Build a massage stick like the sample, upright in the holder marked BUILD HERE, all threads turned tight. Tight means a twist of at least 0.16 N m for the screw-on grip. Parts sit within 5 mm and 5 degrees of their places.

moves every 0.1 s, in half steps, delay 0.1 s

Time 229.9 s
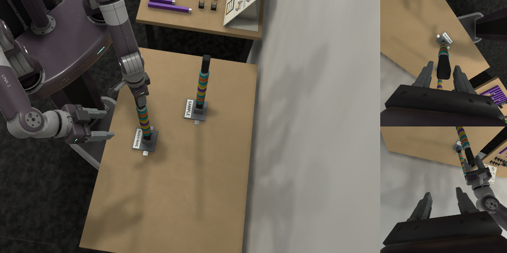C567 R449726344565571528460500592060e379657382 L463776392500600500447500585050e443670437

hold
L500500502500500500468
hold
L498498504
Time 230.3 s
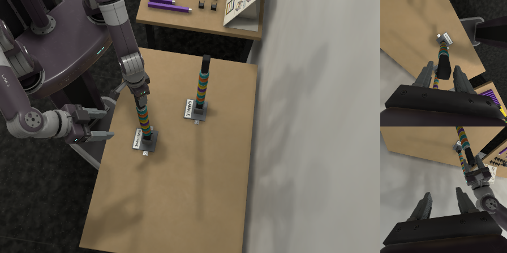C567 R449726344565571528460500592060e379657382 L463777391500600500443500582039e444671436

L498498504
L498498504500510500500
L500498502500524500500
L500500502500548500500
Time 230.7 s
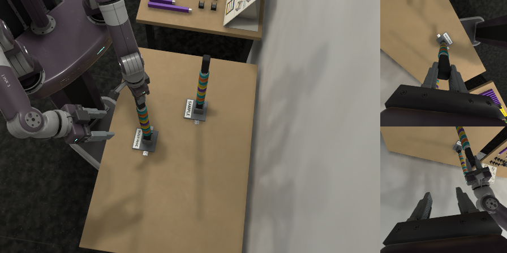C567 R449726344565571528460500592060e379657382 L463777391500600500445500584029e443671437

L500500502500582500500
L498500502500602500500
L498500502498608500500
L500500504498610500500
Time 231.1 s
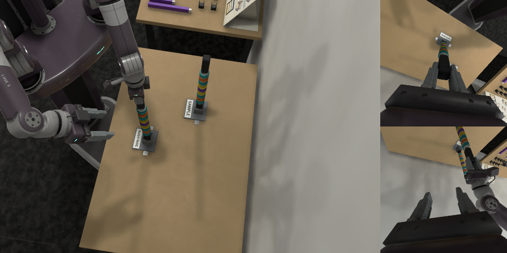C567 R449726344565571528460500592060e379657382 L463777391500600500497500600029e443671436

L500500502498610502500
L500500502500610502500
L498500502500610502500
L498500502500610502500
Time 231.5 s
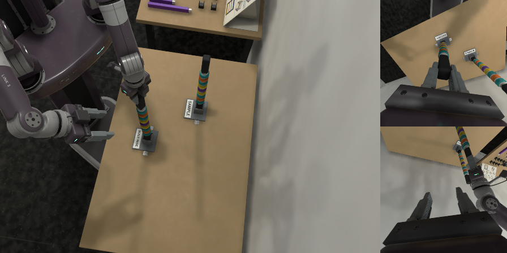C567 R449726344565571528460500592060e379657382 L463777391500600500572500569029e443671436

L498500502500610502500
L498500504500610502500
L498500504500610502500
L498500504500610502500
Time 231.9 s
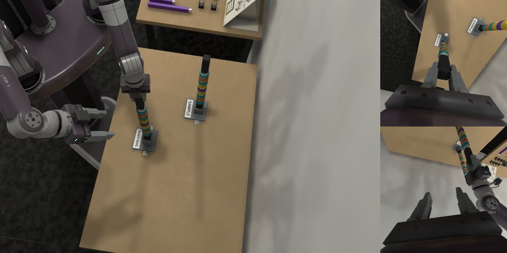C567 R449726344565571528460500592060e379657382 L463777391501600500600499493029e443671437

L498500504500610502500
L498500504500610502500
L498500502502610502500
L498500502502610502500
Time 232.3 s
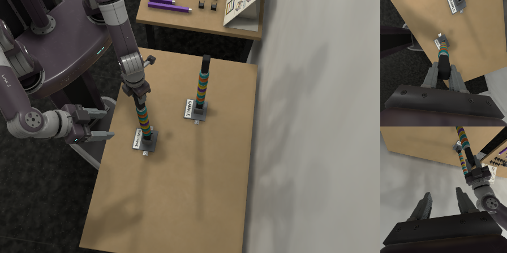C567 R449726344565571528460500592060e379657382 L463777391501600499562499421029e443671437

L498500504502610502500
L498500506502610502500
L498500506502610502500
L498500504502610502500
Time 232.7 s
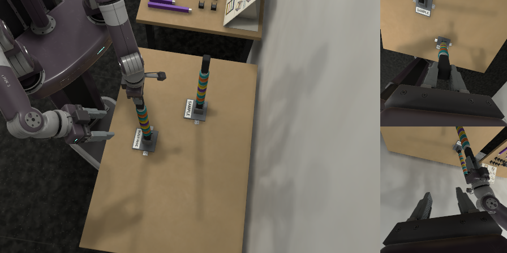C567 R449726344565571528460500592060e379657382 L463777391500600499483500401029e443671437

L498500504502610500500
L500500504502584500500
L500500504502540500500
hold
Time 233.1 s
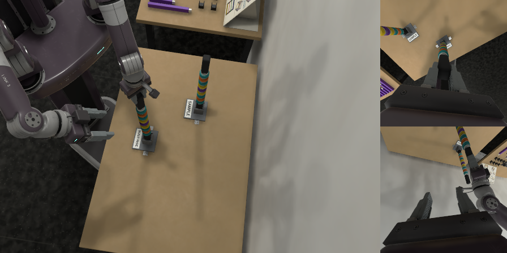C567 R449726344565571528461500592060e379657382 L463777391500600500420500440029e443671437

hold
L500500504502500500521
hold
hold
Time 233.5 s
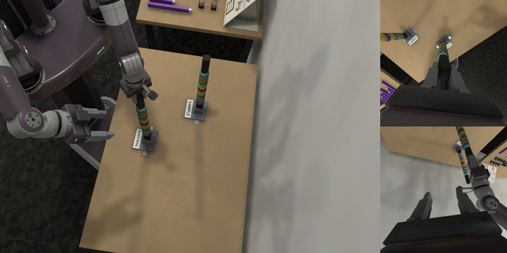C567 R449726344565571528460500592060e379657382 L463777391500600500417500444029e443671437

L498498502
L498498502500498500500
L500498502500486500500
L500498502500468500500
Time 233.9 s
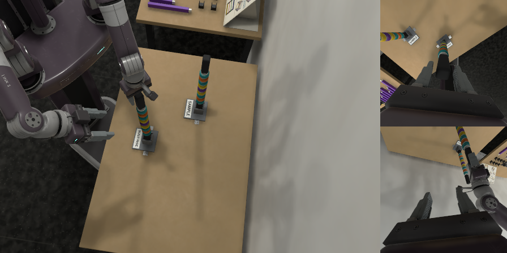C567 R449726344565571528460500592060e379657382 L463777392500600500418500443050e443671436

L500498502500436500500
L500498502500406498500
L498498502500392498500
L498498504500390500500
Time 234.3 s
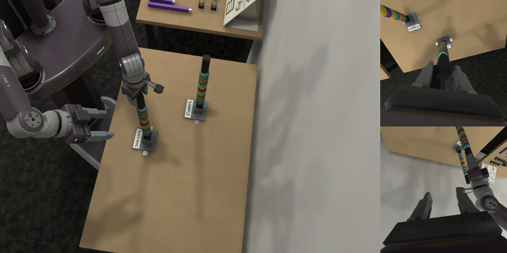C567 R449726344565571528460500592060e379657382 L463777391500600501451500413050e444671436

L500498504500390500500
L500498502500392500500
L498498502500390498500
L498498502500390498500
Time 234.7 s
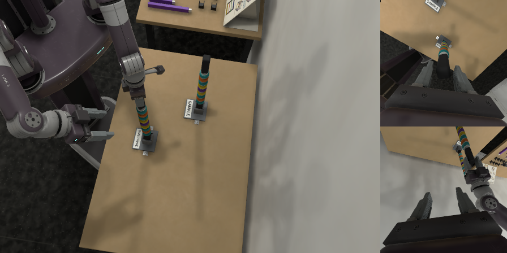C567 R449726344565571528460500592060e379657382 L463777392499600500522500402050e444671436

L500498502500390500500
L500498502500390500500
L500498504500390500500
L500498504500390500500
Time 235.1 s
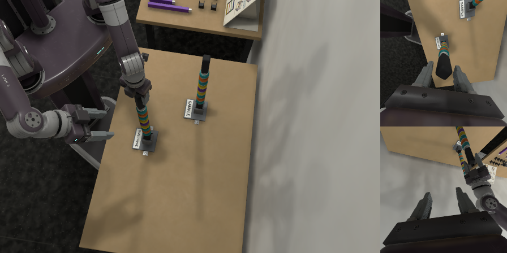C567 R449726344565571528460500592060e379657382 L463777391500600500587500451050e443671437

L500500502500392500500
L498500502500392500500
L498498502500390500500
L500498502500390500500
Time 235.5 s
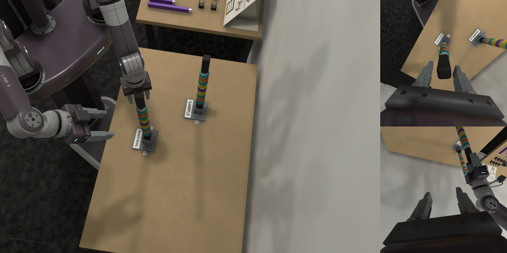C567 R449726344565571528460500592060e379657382 L463777391500600500595500531050e443671437

L500498504500390498500
L500498504500390498500
L498498502500390500500
L498498502500390500500
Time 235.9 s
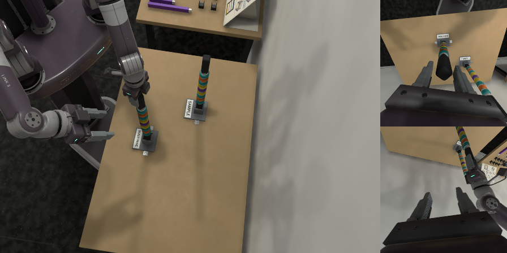C567 R449726344565571528460500592060e379657382 L463777391500600500531500595050e443671437

L500498502500390500500
L500498502500398500500
L500498504500438498500
L498498504498478498500
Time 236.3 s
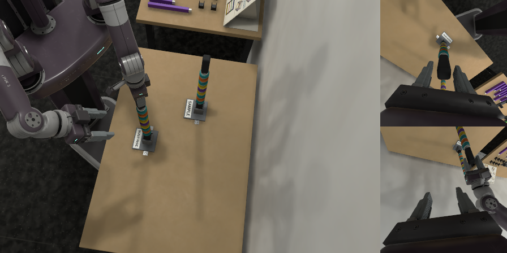C567 R449726344565571528460500592060e379657382 L463777391500600500460500592050e443671436

hold
L500498502500500500468
hold
L500500502
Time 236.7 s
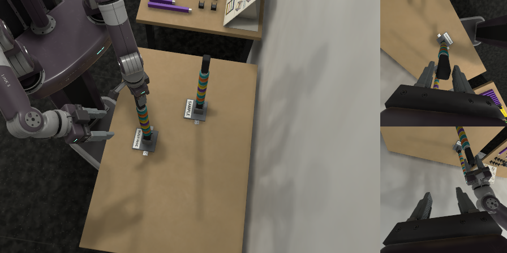C567 R449726344565571528460500592060e379657382 L463777391501600500443500582030e443671437

hold
L498500504500504500500
L498500504500516500500
L500500504500532500500
